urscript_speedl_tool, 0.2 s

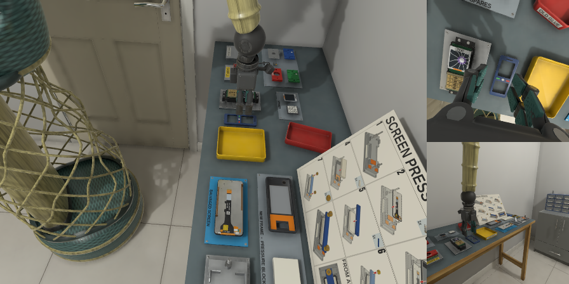R 119 615 684, 5 100 0, -7 0 -100, 54. Base. Camera 680, 2 77 64, 100 -3 0

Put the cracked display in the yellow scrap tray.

speedl(in_tool([0.058, -0.171, -0.030, 0.01, 0.37, -0.02]), a=5)
rq_move(133)
set_base([0.000, 0.000, 0.00])
